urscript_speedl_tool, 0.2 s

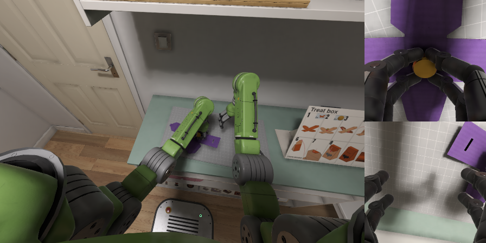R 262 573 405, 10 100 -3, -100 10 1, 92, tips 18 -54 147, 18 54 147, -18 54 147, -18 -54 146. L 94 692 405, 0 100 0, -90 0 44, 1, tips 19 7 145, 18 -10 145, -18 -12 146, -18 11 146. Base. Camera 1516, 0 81 59, 100 0 0

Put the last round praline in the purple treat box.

speedl(in_tool([-0.045, 0.019, 0.003, -0.14, 0.01, 0.69]), a=5) # right
rq_move(69) # right
set_thumb([0.000, 0.000, 0.000]) # right
set_index([0.000, 0.000, 0.000]) # right
set_middle([0.000, 0.000, 0.000]) # right
set_ring([0.000, 0.000, 0.000]) # right
speedl(in_tool([0.001, -0.001, 0.005, 0.00, 0.00, 0.00]), a=5) # left
rq_move(255) # left
set_thumb([0.000, 0.000, 0.000]) # left
set_index([0.000, 0.000, 0.000]) # left
set_middle([0.000, 0.000, 0.000]) # left
set_ring([0.000, 0.000, 0.000]) # left
set_base([0.000, 0.000, 0.00])
